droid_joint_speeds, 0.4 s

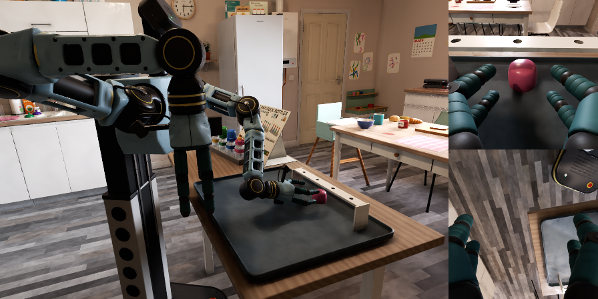R joints 46 124 -38 124 -64 88 80, 291 -450 293, 0 0 -100, -34 94 0, 112, tips 19 -66 131, 19 66 131, -19 66 131, -19 -66 131. L joints 78 -13 -137 72 -148 99 52, 538 47 53, 84 48 -25, 50 -87 0, 62, tips 18 39 131, 19 -39 130, -19 -39 131, -19 39 131. Torso joints 733. Base. Camera 430 -863 492, -19 94 -29, 98 18 -5

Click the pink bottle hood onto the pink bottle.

[0.00, 0.00, -0.01, 0.00, 0.00, 0.00, -0.01, 0.00, 0.000, 0.000, 0.000, 0.000, 0.000, 0.000, 0.000, 0.000, 0.000, 0.000, 0.000, 0.000, -0.04, 0.06, -0.06, -0.25, -0.05, -0.26, -0.07, 0.44, 0.000, 0.000, 0.000, 0.000, 0.000, 0.000, 0.000, 0.000, 0.000, 0.000, 0.000, 0.000, 0.000, 0.000, 0.000, 0.000]
